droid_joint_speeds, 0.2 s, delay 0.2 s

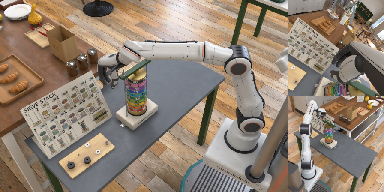R joints -27 16 77 -47 68 29, 691 242 354, 4 -1 -100, 98 -20 4, 23, tips 22 44 177, 34 89 178, 9 88 177, -14 58 90, -30 55 84. Torso joints 428. Base. Camera 7 1006 1303, 38 -59 -72, -84 -54 0

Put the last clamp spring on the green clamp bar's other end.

[-0.18, 0.17, 0.27, -0.16, -0.24, 0.63, 0.83, 0.000, 0.000, 0.000, 0.000, 0.000, 0.000, 0.000, 0.000, 0.000, 0.000, 0.000, 0.006, 0.000, 0.000, 0.000, 0.000, 0.000, 0.000, 0.00]
